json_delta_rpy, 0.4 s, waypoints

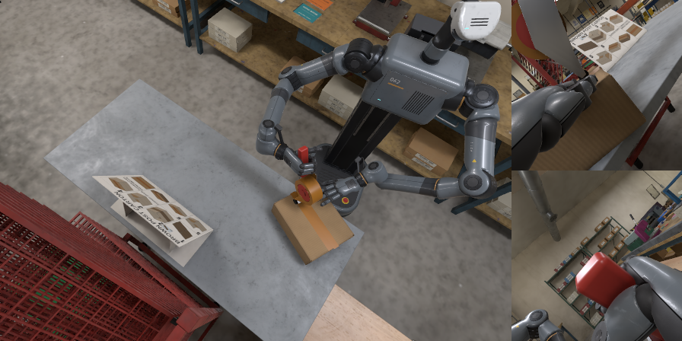R 475 -189 351, -46 89 4, 88 45 18, 25, tips 17 -8 123, 24 34 75, 6 34 75, -12 31 73. L 440 -76 54, 30 -25 -92, -70 60 -39, 28, tips 58 -103 74, 33 -142 97, 6 -153 101, -22 -144 97. Base. Camera 1035 -256 1299, -40 -12 -91, -42 90 7

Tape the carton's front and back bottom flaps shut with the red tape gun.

{"right": {"position": {"x": -0.3, "y": -3.0, "z": -2.2}, "rotation": {"roll": -0.3, "pitch": 0.7, "yaw": 0.0}, "grip": 0.25, "thumb": {"thumb_x": 0.5, "thumb_y": 0.9, "thumb_z": -0.1}, "index": {"index_x": -0.1, "index_y": 0.9, "index_z": -2.5}, "middle": {"middle_x": 0.0, "middle_y": 0.6, "middle_z": -3.8}, "ring": {"ring_x": 0.0, "ring_y": -0.3, "ring_z": -6.0}}, "left": {"position": {"x": -1.7, "y": 1.5, "z": -7.6}, "rotation": {"roll": 1.4, "pitch": 1.7, "yaw": -0.2}, "grip": 0.14, "thumb": {"thumb_x": 0.7, "thumb_y": 0.1, "thumb_z": -0.7}, "index": {"index_x": -1.0, "index_y": 3.8, "index_z": 3.9}, "middle": {"middle_x": 0.0, "middle_y": 6.9, "middle_z": 7.1}, "ring": {"ring_x": 0.0, "ring_y": 3.3, "ring_z": 3.6}}}
